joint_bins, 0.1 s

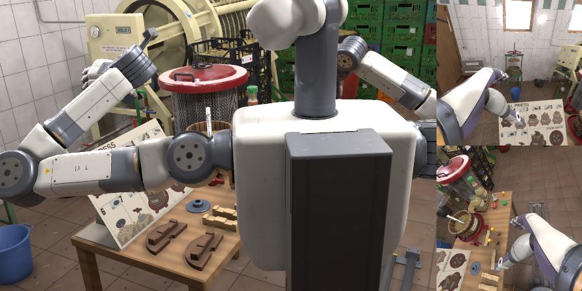R joints 75 36 -51 109 -123 90 -63, 598 -78 1152, 21 71 -67, 77 -54 -34, 96, tips 15 -12 123, 21 106 124, 4 106 125, -13 107 122, -28 104 102. L joints -34 83 81 143 50 -106 104, 393 451 1273, 73 9 -67, -24 -89 -38, 96, tips 15 12 123, 21 -106 124, 4 -106 125, -13 -107 122, -28 -104 102. Torso joints 699. Base. Camera -666 131 1530, 92 5 -38, 3 -100 -7

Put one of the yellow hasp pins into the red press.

128 128 128 128 128 128 128 255 128 128 128 128 128 128 128 128 128 128 128 128 128 128 128 128 127 128 128 128 128 127 255 128 128 128 128 128 128 128 128 128 128 128 128 128 128 128 128 148 117 137
